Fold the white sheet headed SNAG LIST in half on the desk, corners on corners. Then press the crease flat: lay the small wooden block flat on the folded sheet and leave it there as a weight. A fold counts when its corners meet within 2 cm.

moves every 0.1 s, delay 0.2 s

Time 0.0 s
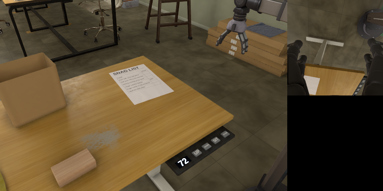C537 R621625533500600500575500434126t518426647i518574647m482574647r482426647e635563513

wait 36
R499500500
R494500499500499500500t500506500i500494500m500494500r500506500
R486500497500498500500t500512500i500489500m500489500r500511500
R473500494500497500500t500511500i500489500m500489500r500511500
R461500492500495500500t500509499i500490499m500490499r500510499
R450500490500493500500t500506500i500491500m500491500r500509500
R443500489500492500500t500505500i500496500m500496500r500504500
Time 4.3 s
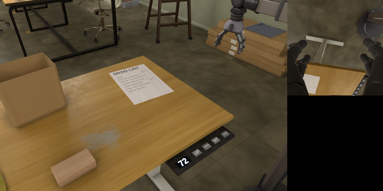C537 R616625532500600500576500435110t518437647i518563647m482563647r482437647e630563512

R440500488500492500500t500501501i500495501m500495501r500505501
R440500488500492501500t500511502i500475500m500475500r500525500
R442500488500493501500t500500499i500499500m500499500r500501500
R441500488500493501500t500504499i500496499m500496499r500504499
R441500488499492500500t500497499i500511499m500511499r500489499
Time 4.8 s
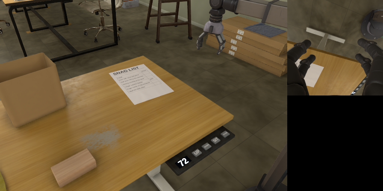C537 R587625526500600500584500446087t518446648i518549648m482549648r482451648e604563508

R439500488499492500500
R440500488500492500500
R442500488500492501500
R441500487500492501500
R441500488500492501500
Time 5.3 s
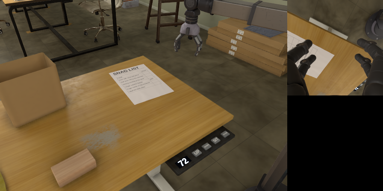C537 R556625519501600500591499458091t518446647i518553647m482553647r482447647e575563504

R441500488500492500500
R440500488500492500500
R440500488500492500500
R441500488500493501500
R448500490500494501500
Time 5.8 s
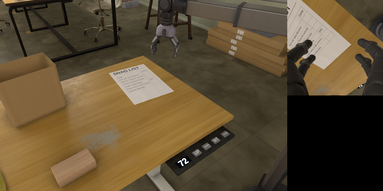C537 R525625512501600500596499472092t518446647i518553647m482553647r482447647e546563499

R453500490499494501500
R467500493499495500500
R480500496500497500500
R492500498
R497500499
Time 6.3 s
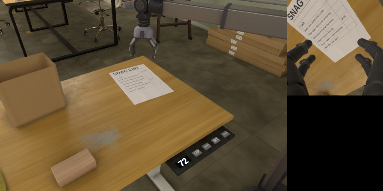C537 R500625506500600500599500483092t518446647i518553647m482553647r482447647e522563495

hold
hold
hold
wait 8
R500502500
R500507500e501507500
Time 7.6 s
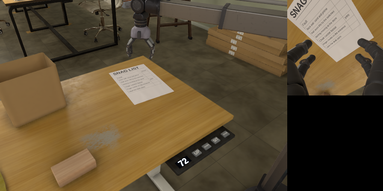C537 R498625506500600500599500484092t518446647i518553647m482553647r482447647e520563495

R500514500e501514500
R500521500e501519500
R500526500e500523500
R500531500e500524500
R500530500e500523500
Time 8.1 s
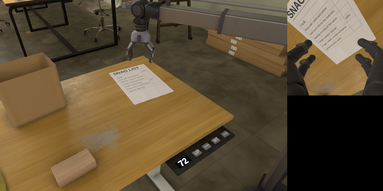C537 R498631506500600500599500484092t518446647i518553647m482553647r482447647e520568495

R500529500e500523500
R500530500e500523500
R500529500e500523500
R500530500e500523500
R500530500e500523500
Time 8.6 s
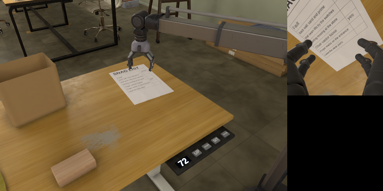C537 R498644506500600500599500484092t518446647i518553647m482553647r482447647e520581495

R500530500e500523500
R500529500e500523500
R500529500e500523500
R500530500e500523500
R500528500e500523500
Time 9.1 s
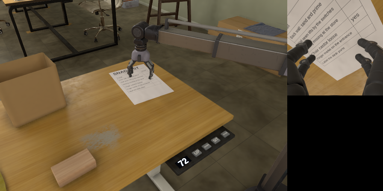C537 R498656506500600500599500484092t518446647i518553647m482553647r482447647e520593495

R500523500e500523500
R500515500e500515500
R500506500
hold
hold
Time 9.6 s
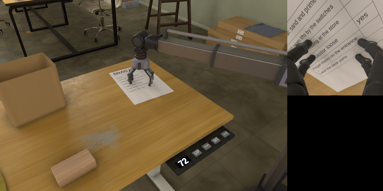C537 R498666506500600500599500484092t518446647i518553647m482553647r482447647e520605495

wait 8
R500502500
R500504500
R500505500
hold
Ri500501500m500501500
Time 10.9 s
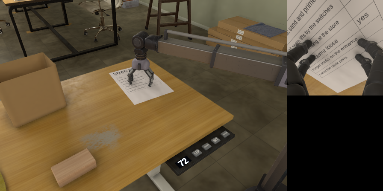C537 R498667506500600500599500484092t518446647i518553647m482553647r482446647e520605495

hold
hold
Ri500502500m500502500
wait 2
R501501501500497500500r500500501
R503501502500494500500t500500499
R506501505500489500500
R509501507501485500500i500503501m500503501
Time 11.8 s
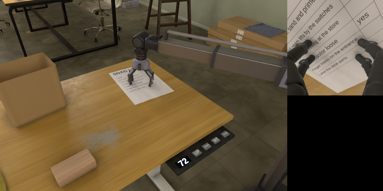C537 R498667506500600500599500486091t518446647i518553646m482553646r482446646e520606495

R512501510501480500500
R514502512501477500500t500500501i500504501
R514502513500476500500m500504500
R514502513500476501500i500505500m500505500r500502501
R514502513500475501500
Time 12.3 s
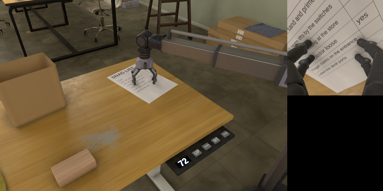C537 R503667509501600500599499517090t518446647i518552647m482552647r482445646e524606498

R514502514501475501500i500506500m500506500
R513502515501475501500
R513502515500476501500i500507500r500503501
R512502514500475500500m500507499
R512502515500475500500
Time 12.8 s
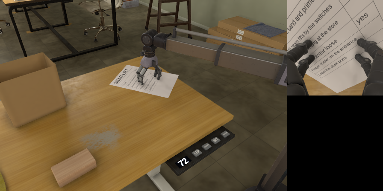C537 R510667515500600500583500555090t518446647i518552647m482552647r482445646e530606502

R512502515500475501500i500508500
R512502515500475501500m500507499r500503501
R511502515500475500500t500499499
R510502515500475500500i500508500m500507500
R510502515500476500500
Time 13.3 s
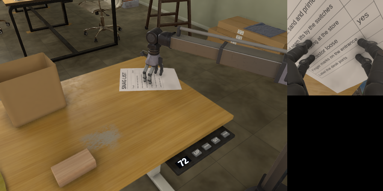C537 R516667521500600500553500585091t518446647i518553647m482554646r482446646e536606507

R509502515500476500500m500498500
R508502514500478500500t500500501i500509500m500495501r500504502
R507502513500480500500i500510500m500495501
R504502510500486500500m500497500
R502502508500491499500m500497500
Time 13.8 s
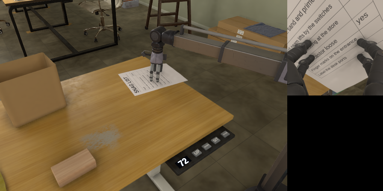C537 R520667526500600500517500599091t518445647i518552647m482557647r482444646e540606512

R501502505500495499500t500501500i500502500m500499500r500503501
Ri500499500m500499500r500503500
hold
Rt500502500i500499501
hold
R499498503e501496502
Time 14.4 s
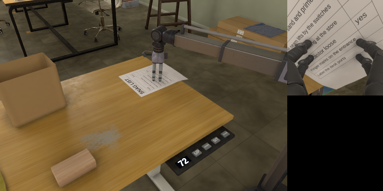C537 R521667528500600500506500600089t519445647i518550646m482554646r482443646e542606514

R499491503i500499500e501489502
R500482502e500482502
R501473500t500499500i500505500r500500501e501477500
R500471500i500505500r500499500e501476500
R500471500e500476500
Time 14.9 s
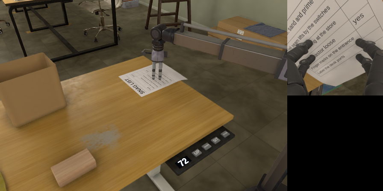C537 R521664529500600500505500600086t518447647i518549647m482554646r482446647e542602515

R500473500e501477500
R500479500e501479500
hold
hold
hold
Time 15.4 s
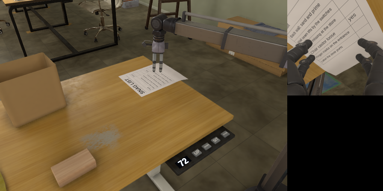C537 R521651529500600500505500600092t518446647i518554647m482554647r482446647e542590515

hold
hold
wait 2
R497500494500499500500m500499500r500501500
R494500487
R487500474500497500500
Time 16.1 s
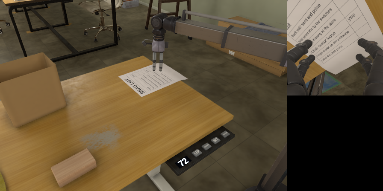C537 R521651529500600500505500600092t518446647i518554647m482554647r482446647e542589515

R482500464500495500500
R476500453500494500500
R474500447500493500500
R473500445500493500500
R473500445500493500500
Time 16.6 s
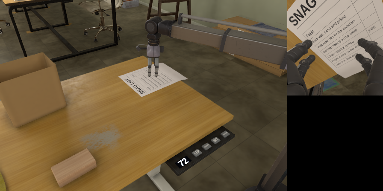C537 R513651511500600500498500600092t518446647i518554647m482554646r482446647e535589501

R472500445500493501500
R472500445499493501500
R472500444499493500500
R472500444500492500500
R473500445500493500500
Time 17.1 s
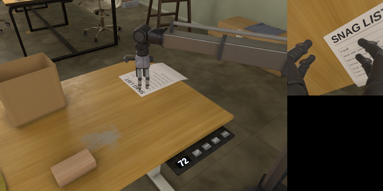C537 R499651482500600500485500599092t518446647i518554647m482554646r482446647e524589476

R473500446499493500500
R473500446499493500500
R472500444500492500500
R472500445500493500500
R472500446500493501500
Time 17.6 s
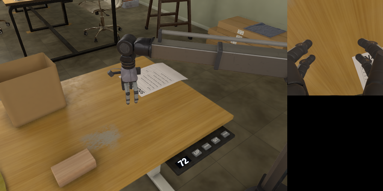C537 R485651453500600500472500596092t518446647i518554647m482554646r482446647e510589450

R472500445499493501500
R473500444499493500500
R473500445500493500500
R473500445500493500500
R473500445500493500500
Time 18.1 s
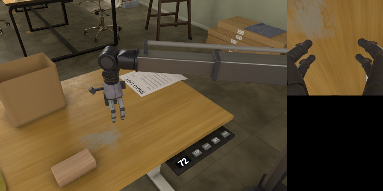C537 R471651424500600500460500592092t518446647i518554647m482554646r482446647e497589424

R472500445499493500500
R472500445499493500500
R473500446500493500500
R472500444500492501500
R473500445500493501500
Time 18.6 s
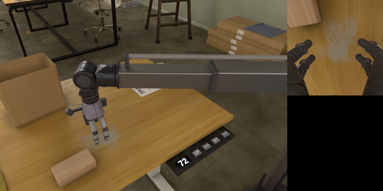C537 R457651395500600500448500586092t518446647i518554647m482554646r482446647e483589398

R475500449499494500500
R478500457499494500500
R484500470
R491500482500498500500
R496499491500499500500
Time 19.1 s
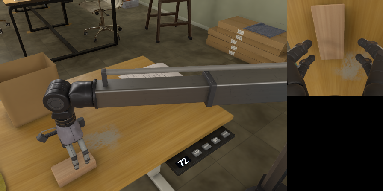C537 R445651369500600500438500579092t518446647i518554647m482554646r482446647e471589374

hold
hold
hold
hold
hold
hold
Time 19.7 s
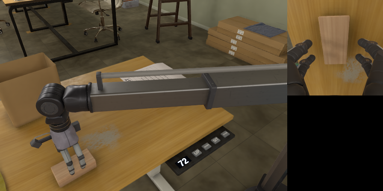C537 R443651366500600500438500578092t518446647i518554647m482554646r482446647e468589369

R500500501
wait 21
R500503500e500503500
R500510500e500510500
R500519500e500518500
R500526500e500523500
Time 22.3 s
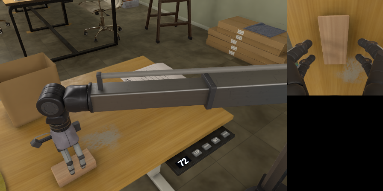C537 R443652366500600500438500578092t518446647i518554647m482554646r482446647e468590369

R500527500e500524500
R500525500e500523500
R500519500e500519500
hold
hold
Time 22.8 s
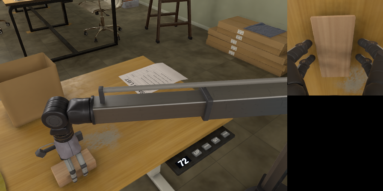C537 R443663366500600500438500578092t519446647i518554647m482554646r482446647e468601369

hold
hold
hold
Rt500504500i500496500m500495500r500504500
Rt500510500i500490500m500490500r500510500
Rt500511500i500488500m500488500r500512500
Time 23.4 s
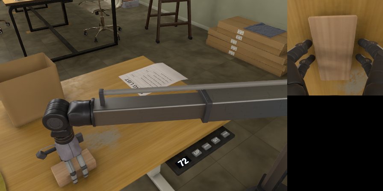C537 R443664366500600500438500578091t518446647i518554647m482554646r482446647e468603369

Rt500508500i500488500m500488500r500512500
Rt500505500i500495500m500495500r500510500
Rt500504500i500495500m500495500r500505500
Rt500497500i500494500m500494500r500506500
Rt500512498i500472494m500471494r500527494
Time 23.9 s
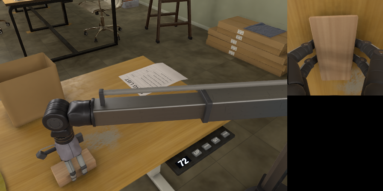C537 R443664366500600500438500578067t518458647i518541647m482541647r482459647e468603369

Rt500528493i500454484m500454484r500546484
Rt500536489i500449477m500448477r500555476
Ri500450478
Rr500555476
Rt500534490
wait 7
R500495500e500495499
R500488500e500489499
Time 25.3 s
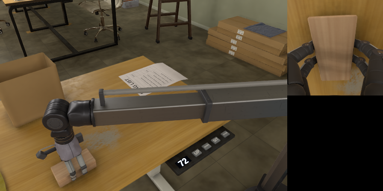C537 R443665366500600500438500578062t518460646i518537646m482538646r482460646e468603369

R501484500e500484499
R501486500e500487500
hold
hold
hold
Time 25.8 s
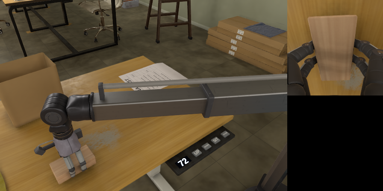C537 R443659366500600500438500578062t518460646i518537646m482538646r482460646e468598369

hold
hold
R501500506500502500500
R503500514500505500500
R507500528500510500500
R511500540500515500500
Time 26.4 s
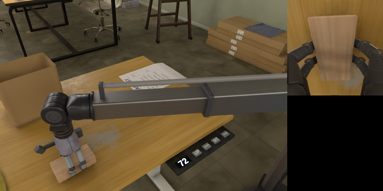C537 R444659368500600500439500579062t519460646i518537646m482538646r482460646e468598370

R514500552500519500500
R515500558500521500500
R516500560500522500500
R516500562500522500500
R516500562501522500500
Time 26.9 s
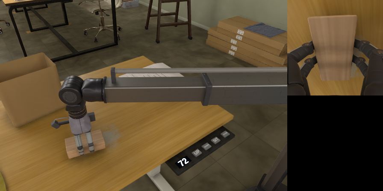C537 R449659392500600500466500594062t519460646i518537646m482538646r482460646e474597390

R516500562501522500500
R516500560500522500500
R516500560500522500500
R516500561500522500500
R516500562501522500500
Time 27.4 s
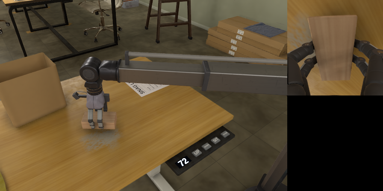C537 R457659424500600500505500600062t519460646i518537646m482538646r482460646e482597419

R515500560501522500500
R515500561500522500500
R516500561500522500500
R516500562500523500500
R516500561501522500500
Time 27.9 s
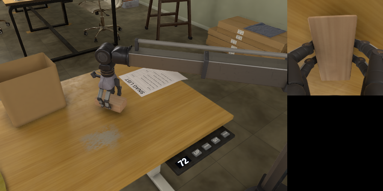C537 R465659456500600500544500590062t519460646i518537646m482538646r482460646e489597447

R515500560501522500500
R514500555500520500500
R512500548500517500500
R509500533500512499500
R506500521501508499500
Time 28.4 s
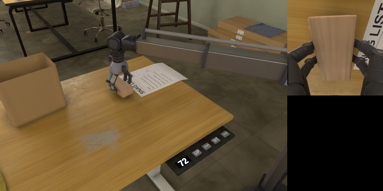C537 R472659486500600500574500567062t519460646i518537646m482538646r482460646e495597475

R502500509
hold
hold
hold
hold
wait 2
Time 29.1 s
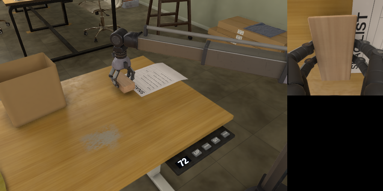C537 R474659494501600501580499559062t519460646i518537646m482538646r482460646e497597484

R500503500e501504501
R500510500e501510501
R500515500e501516501
R500515500e501515501
R500508500e501509501
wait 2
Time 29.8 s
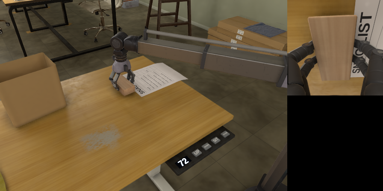C537 R474664494501600501580499559062t519460646i518537646m482538646r482460646e497603484

R500500500500500500500
hold
Rt500532491i500451479m500451479r500552478
Rt500516497i500474494m500474494r500528494
Rt500499500i500500501m500500501r500500501
Ri500501500m500501500r500499500
Rt500499500i500501500m500501500r500499500
Rt500499500i500501500m500501500r500499500
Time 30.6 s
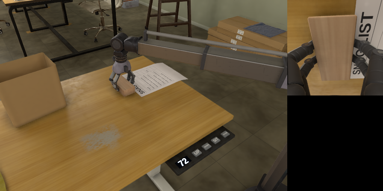C537 R474665494501600501580499559064t519458646i518538647m482539647r482459647e497603484

Rt500497500i500502500m500502500r500498500
Rt500492500i500510500m500510500r500492500
Rt500494500i500509500m500509500r500493500
Rt500498500m500506500r500496500
Ri500502500
hold
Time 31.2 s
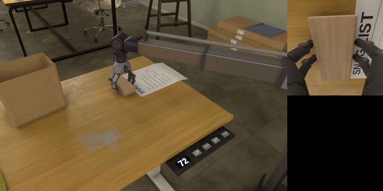C537 R474665494501600501580499559082t519450646i518548647m482548647r482451647e497603484

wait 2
R500497500e501497500
R500489500e501489500
R500481500e501481500
R500477500e501477500
R500480500e501480500
R500488500e501488500
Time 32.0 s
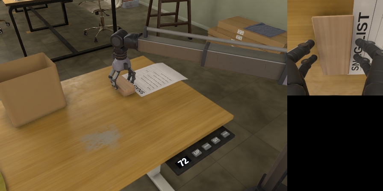C537 R474659494500600501580499559082t519451646i518549647m482549647r482451647e497599484

hold
hold
hold
R506501503499500502500t500501500i500499500m500499500r500501500
R513500509498500503500
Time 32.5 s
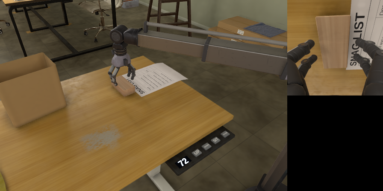C537 R474655494500600501580499559082t519451646i518549647m482549647r482451647e497594484

R525499517496500505500
R534499524494500508500
R545498532492500511500
R550496535491500512500
R553494537491500512500
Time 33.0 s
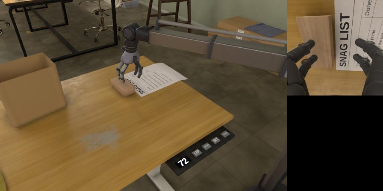C537 R485655502491599494580511559081t519452646i518548647m482548647r482451647e510594493

R553492537491500512500
R553491538492500512500
R552490537492500511500
R553488537491500511500
R552487536491500511500
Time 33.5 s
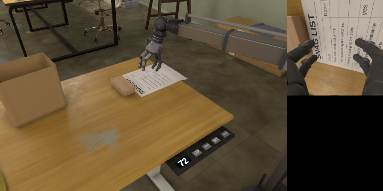C537 R511651521470593479575536555081t519452646i518548647m482548647r482451647e546594517

R550486535492500511500
R550484536492500512500
R545485532493500510500
R539487527494500508500
R527490519496500506500
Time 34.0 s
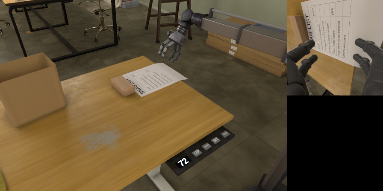C537 R537643540452580465565559548081t519452646i518548647m482548647r482451647e580594541

R517493512497500504500
R508497506
hold
hold
hold
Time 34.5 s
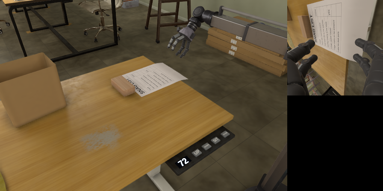C537 R547639547446574460560567544080t519452646i518548647m482548647r482451647e596594552

hold
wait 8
R500502500
R500507500e500506500
R500514500e500513500
R500520500e499519500
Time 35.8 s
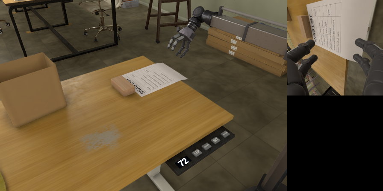C537 R547640547446574460560567544080t519452646i518548647m482548647r482451647e596594552

R500526500e498522499
R500530500e497524498
R500529500e498523499
R500528500e499523499
R500527500e499523500
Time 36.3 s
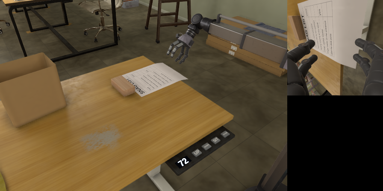C537 R547651547447575461561566545080t519452646i518548647m482548647r482451647e595604551

R500527500e500523500
R500526500e500523500
R500526500e500523500
R500527500e499523500
R500527500e500523500
